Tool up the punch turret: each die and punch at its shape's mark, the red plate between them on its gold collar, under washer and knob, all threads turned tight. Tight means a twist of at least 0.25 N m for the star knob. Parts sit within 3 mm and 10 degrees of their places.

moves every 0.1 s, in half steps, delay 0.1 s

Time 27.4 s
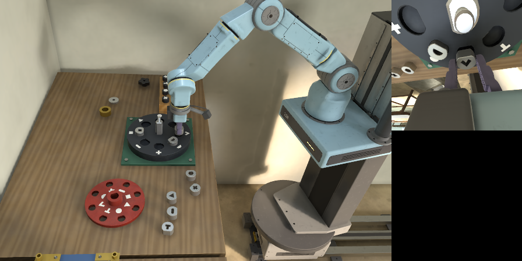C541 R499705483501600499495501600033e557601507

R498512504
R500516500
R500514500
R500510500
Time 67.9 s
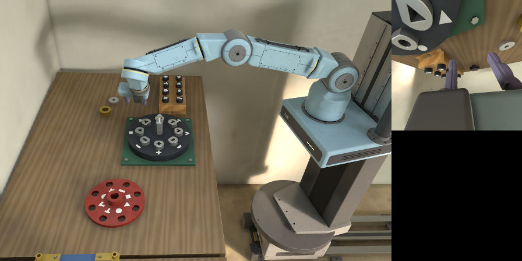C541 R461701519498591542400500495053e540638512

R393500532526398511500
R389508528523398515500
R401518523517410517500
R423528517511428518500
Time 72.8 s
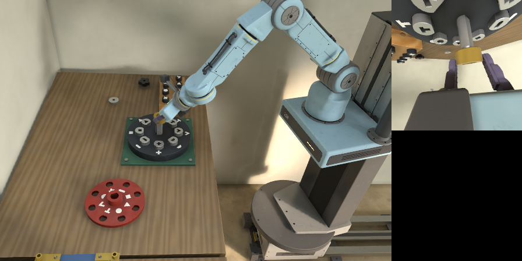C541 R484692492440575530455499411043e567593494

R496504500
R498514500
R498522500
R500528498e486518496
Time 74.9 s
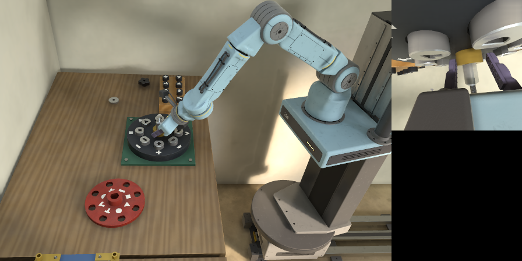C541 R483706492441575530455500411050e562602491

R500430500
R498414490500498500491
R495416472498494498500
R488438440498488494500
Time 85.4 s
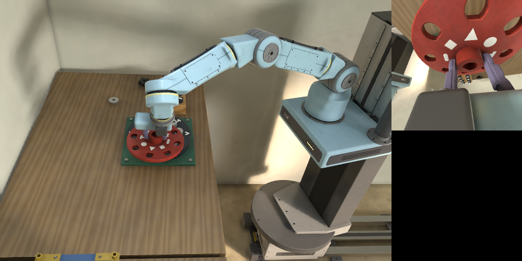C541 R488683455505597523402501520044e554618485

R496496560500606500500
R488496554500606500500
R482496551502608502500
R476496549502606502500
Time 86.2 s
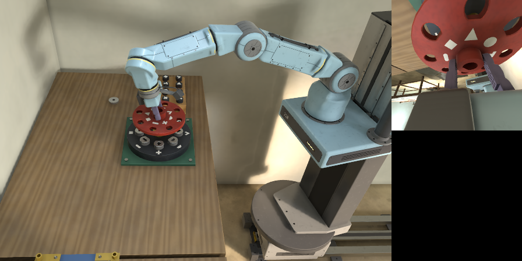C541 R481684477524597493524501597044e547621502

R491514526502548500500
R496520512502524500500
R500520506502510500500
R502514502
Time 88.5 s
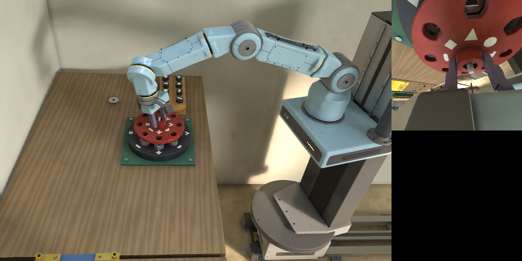C541 R479699482521597487553500585044e545625504

hold
hold
R500498500
R500500500
R502504500
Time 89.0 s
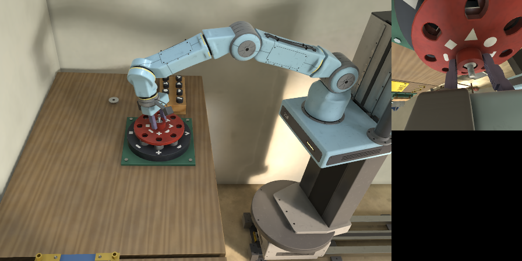C541 R479700482521597487553500585044e545625504

R502506500
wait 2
R502506500500500500510
R502500500500500500507
R500490498
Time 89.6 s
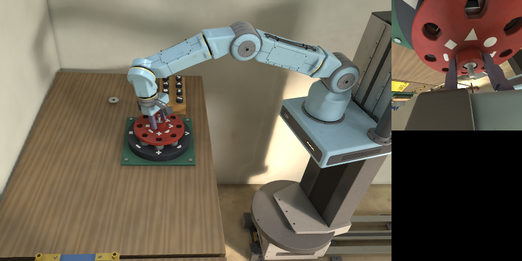C541 R480700482521597486553501585047e545625504

R500474500
R500454510502502500500
R503438528502504502482
R510450562502510504500
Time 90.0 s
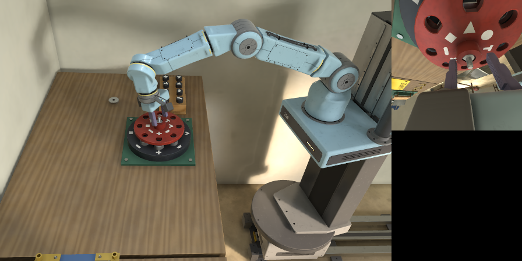C541 R480692483520597487553500585049e547620505

R515474592504516504500
R518492613504522506500
R520498621506522508500e524444563
R522498627506524508500e522454563
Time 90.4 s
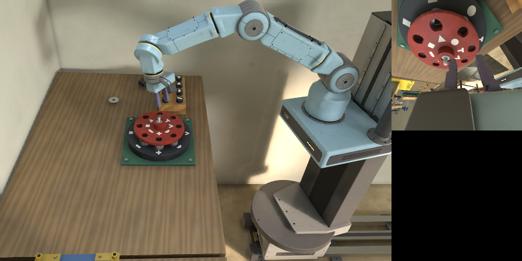C541 R483687504514598487564501577033e552606517

R520498627506524506500
R520500625508522506500
R520502627508522506500
R520510627508524506500
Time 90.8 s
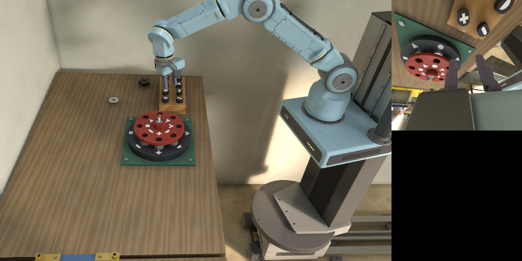C541 R487687532507599491576500565033e557600528

R520520627508524506500
R520528623508522506500
R520534621508522504500
R517538603506518504500
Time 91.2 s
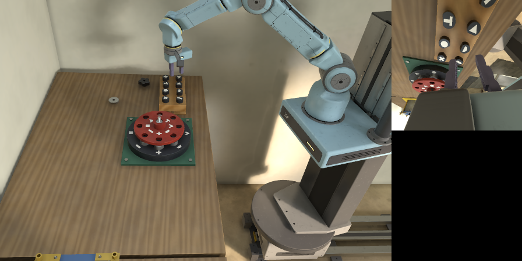C541 R492692559502600496587500550033e557601539

R513540580506514502500
R508534546504508502500
R503528518502504502500
R502518504
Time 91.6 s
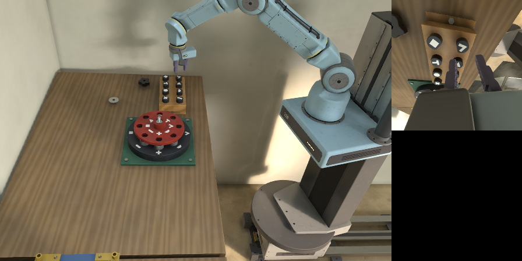C541 R494700574500600499591500542033e556605545

R500510500
hold
hold
hold
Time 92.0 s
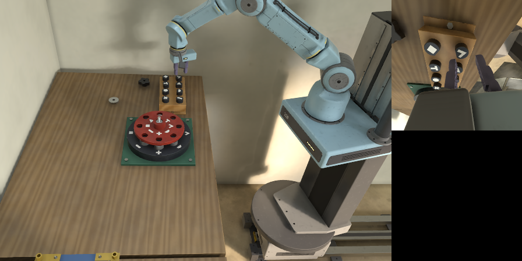C541 R494702574500600499591500542033e555606545

hold
hold
hold
R498500500
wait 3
R498504500500502500500
R496508502500506500500
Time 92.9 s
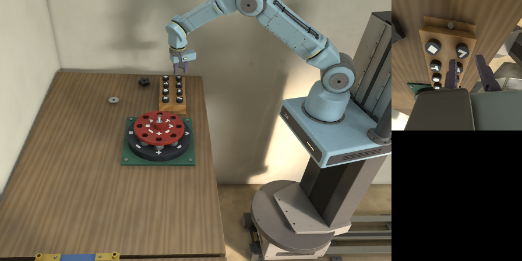C541 R494702574500600499591500542033e555606545

R494516502
R496524502500504500500
R500528502
R502526502
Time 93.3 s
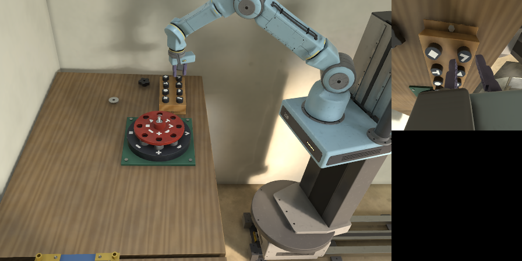C541 R493706575500600499592500538033e553609546

R502520500
R502510500500500500467
R502504500
hold
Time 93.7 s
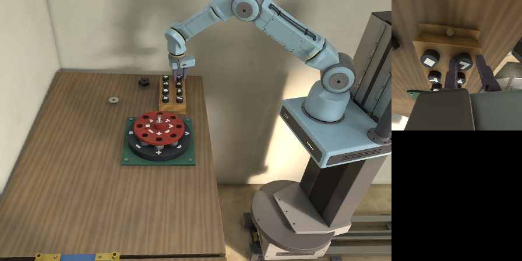C541 R493710575500600499592500538026e553611546

hold
hold
hold
R500498500
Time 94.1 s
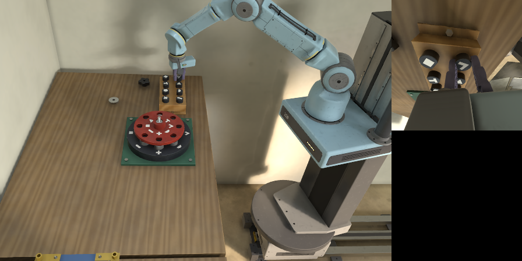C541 R493710575500600499592500538025e553611546

R500490500
R500476500
R500444494
R499418482500502500500
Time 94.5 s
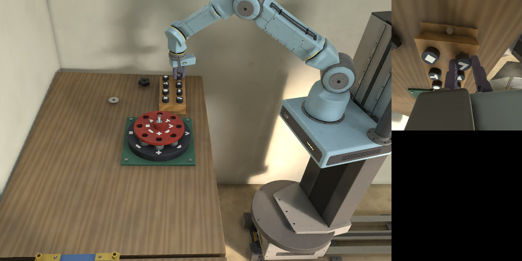C541 R493704575500600499592500538025e554607545

R500416454500506500500
R501432424500508498500
R502458394500512498500
R504484378500514500500
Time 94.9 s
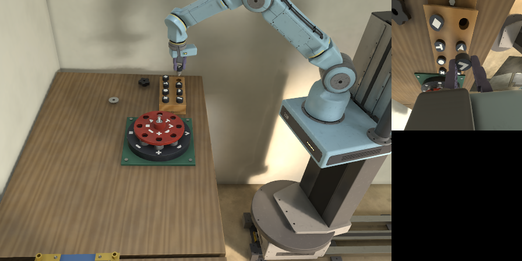C541 R494689559500600499595500532024e559597534

R506498372500514500500
R506500372500514500500
R504500374500514500500
R504498372500514500500
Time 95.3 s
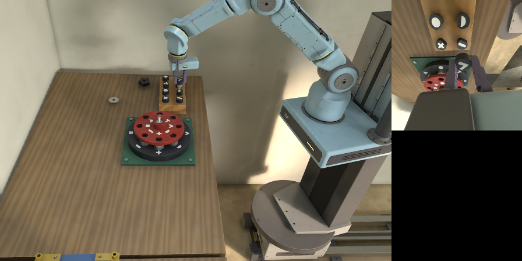C541 R495689531500600499598500522024e562594516

R504498374500514500500
R504500372500514500500e512502432
R504502374500514500500e510506434
R502500384500514500500e510510436
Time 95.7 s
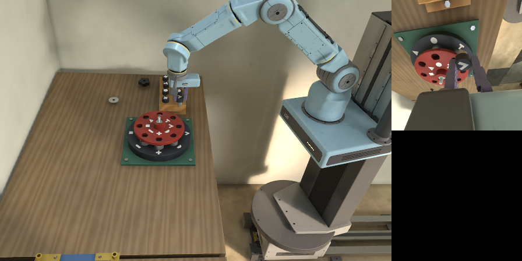C541 R496689503501600499599499511024e565594501

R503502408500510500500
R502506436500506500500
R501512468
R500516490
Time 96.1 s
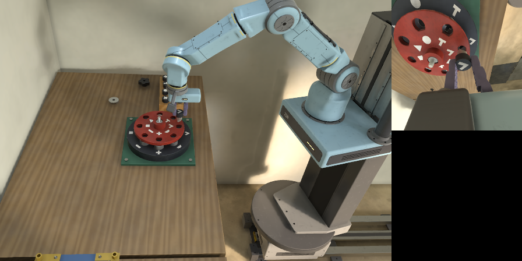C541 R496691488501600500600499506024e566597492

R500512500
R500506500
R500502500
hold
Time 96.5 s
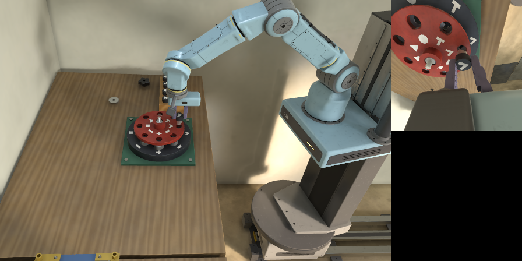C541 R496693487501600499600499506024e565597492

R500500502500502500500
hold
hold
R500502498
R500506498
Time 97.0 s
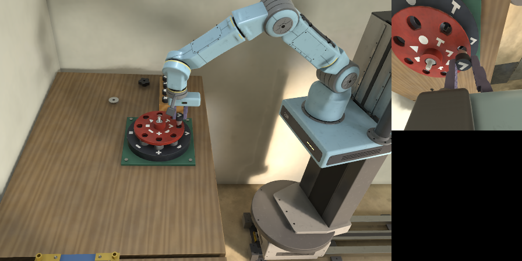C541 R496693488501600499600499505024e565598492

R500514498
R502522498
R502528500
R500528500
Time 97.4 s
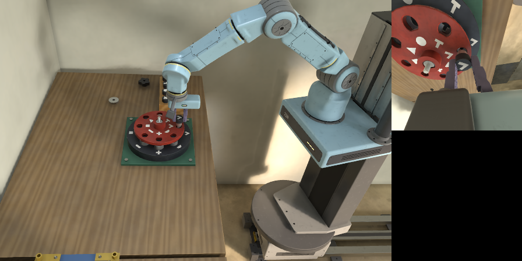C541 R496697487501600499600499505024e563600491

R500522500
R500514500
R500506500
hold
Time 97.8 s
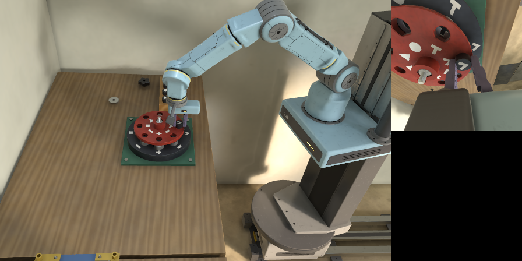C541 R496701487501600499600499505024e562601491

R500500500
hold
R500500500500500500510
R500500500500500500506
hold
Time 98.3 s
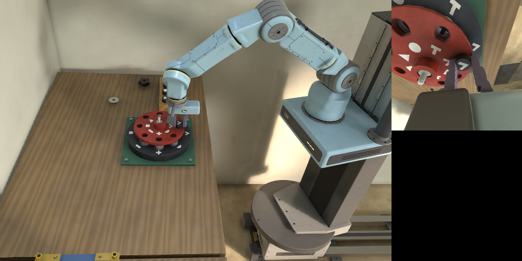C541 R496701487501600499600499505031e562601491

hold
hold
R500490500
R498476502
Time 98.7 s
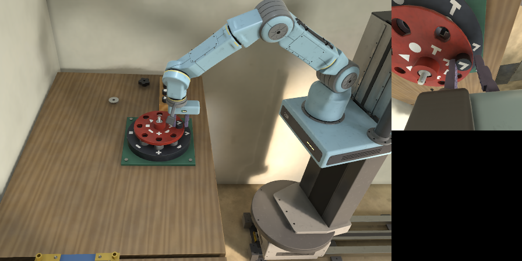C541 R496701487501600499600499505031e562601491

R498462514500502500500
R497458532500502500503
R498470562500504500500
R499488590500504500500
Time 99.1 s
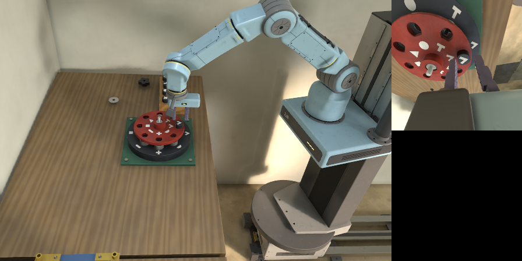C541 R496693492500600499600500504034e564597495

R498498612500506500500
R498500620500506500500
R498502624500506500500
R498504624500506500500
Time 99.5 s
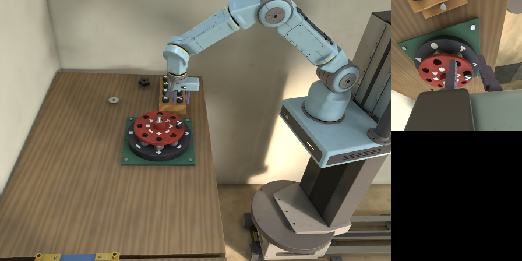C541 R495692517500600499600500499034e562595509

R498510622500506500500
R498518616500506500500
R499528594
R500534570500504500500
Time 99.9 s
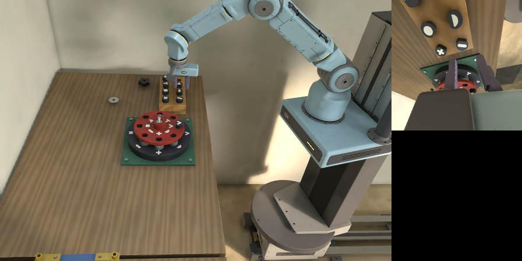C541 R495695543500600499600500495034e558598522

R499532540
R499526516
R500516502
R500508500
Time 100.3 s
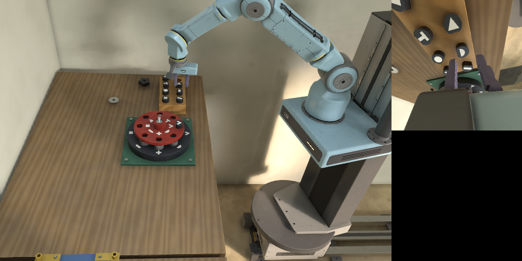C541 R495702550500600499600500494034e555602526

R500502500
hold
hold
R498504498500498500500
R498508498500496500500
